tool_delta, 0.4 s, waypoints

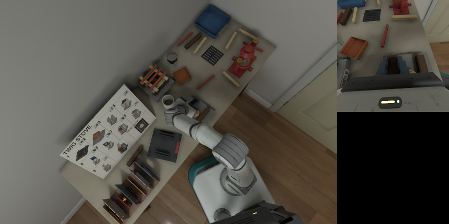R 24 1286 415, 46 69 55, 76 0 -64, 30. Camera 1340, -8 96 27, 100 9 0

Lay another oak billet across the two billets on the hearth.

R553485507494499507503
